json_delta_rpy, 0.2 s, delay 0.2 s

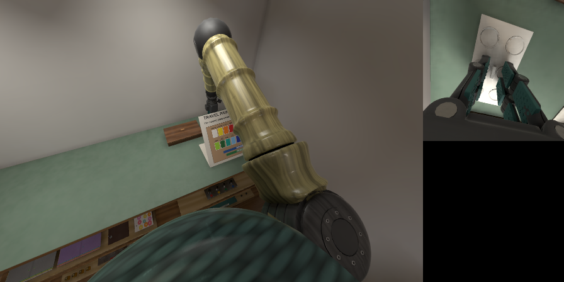R 831 -521 32, 0 0 -100, -99 17 0, 24. Base. Head -33 48. Camera 116 -44 725, 56 -37 -74, -55 -83 0

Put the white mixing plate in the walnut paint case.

{"arm": {"position": {"x": 0.2, "y": 0.2, "z": -2.0}}}
